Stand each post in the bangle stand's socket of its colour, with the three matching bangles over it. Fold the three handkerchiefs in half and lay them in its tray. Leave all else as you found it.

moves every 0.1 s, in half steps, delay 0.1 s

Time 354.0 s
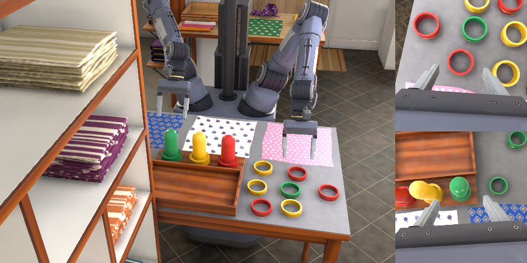C533 R471694569489586451402500522084e457616669 L584720537494587450401500513084e605622627

R409518520500510500500 L498530484
R417532514500508500500 L499528486
R429544507 L497524487
R442554504 L499520488
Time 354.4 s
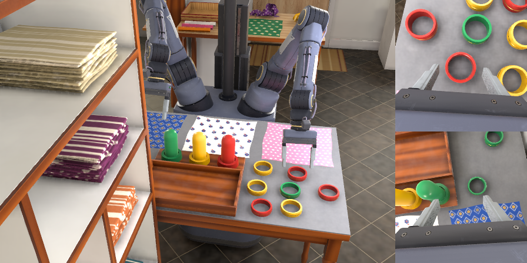C533 R453698573486586451404501528084e454617673 L584727534494587450401500513084e604625620

R456550502 L498516491
R467540500 L499514493
R476530501 L499512496
R484520502 L500506497
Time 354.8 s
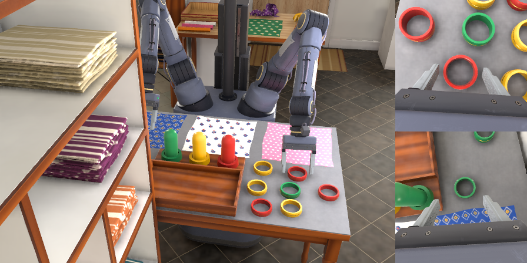C533 R443708573486586452404501529084e454617669 L584731531494587450401500513084e603627615

L500502500
hold
hold
hold
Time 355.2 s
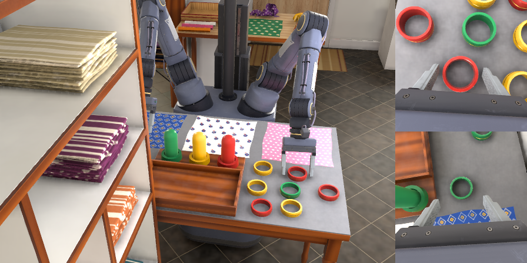C533 R441711573486586452404501529084e453617667 L584733531494586450401500513084e602627614

hold
L501498502
R503498500 L503498500
hold
L501498502
hold
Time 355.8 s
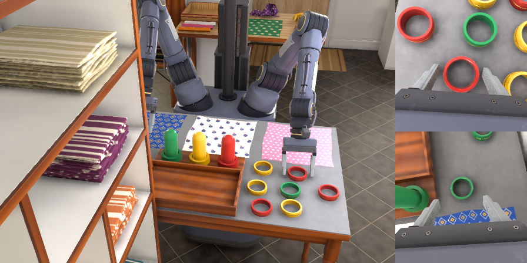C533 R441711573486586452404500529084e454617667 L584733531494587450401500513084e603627614

hold
L500498503500500500460
L500498503500500500460
L500498500500500500460
hold
L501500502500500500460
L500500503500500500460
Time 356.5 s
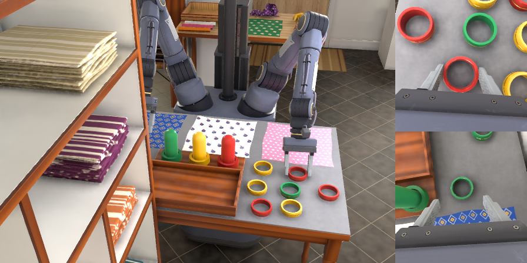C533 R441711573486586452404500529084e454617667 L584732530494587450401500513066e603627614

L500498503500500500490
L500498503500500500490
L500498503500500500490
hold
hold
L500498500
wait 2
R498500501 L500496503
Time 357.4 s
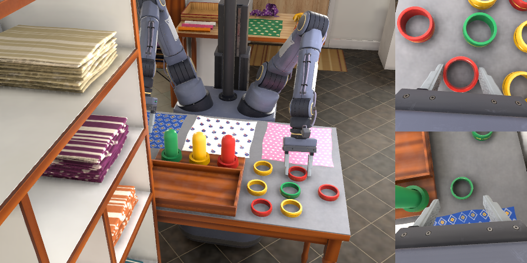C533 R441711573486586452404500529084e454617667 L584732531494587451401500512066e603627614

R499504498 L500480503
R499510496 L498458501
R498514494 L495440504
R495518494500502500500 L488428504500504500500
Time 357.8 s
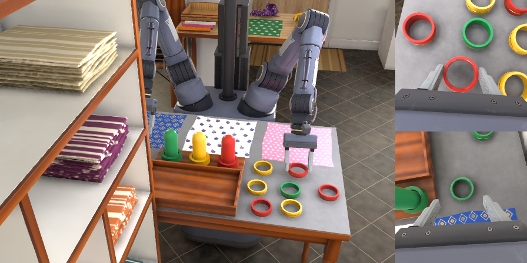C533 R441713572486586452404500529084e454617665 L584727531494587450401500512066e604626617

R495520491 L467426510500508500500
R497522490 L447430516500512500500
R496524488 L429436520500516500500
R496524488 L423442522500518500500
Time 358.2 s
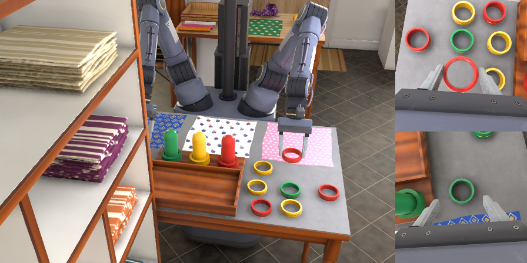C533 R440717570485586452404500530084e454618660 L576712533491587451402500519066e604622625

R495526486501500502500 L420444521500520500500
R495528486 L419446523500520500500
R495526486500500500500 L419450523500518500500
R496524488 L417454524500516500500
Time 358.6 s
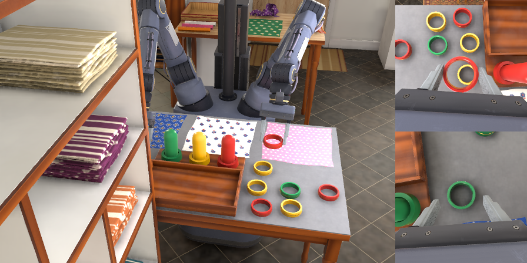C533 R439723566485587453405500530084e455620653 L559701537484587453405501533066e603620629

R499524488 L412462523500512500500
R497522490 L413476522501508502500
R497520490 L408486521
R497516492 L412494520498502501500
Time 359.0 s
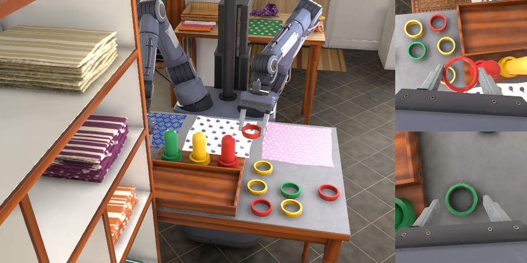C533 R438729564485587452404500530084e455622647 L540694542480587454408500540066e599620628

R497514492 L421500519
R498512494 L438502515
R499510496 L462512509
R500506497 L479520506
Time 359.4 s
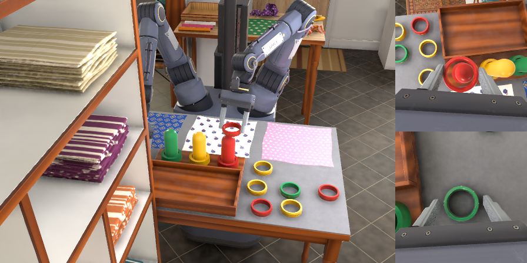C533 R438732562485587452404500530084e455623643 L525694545480587454408500540066e593620623

L494514502500502500500
R500500500 L500504503
hold
hold
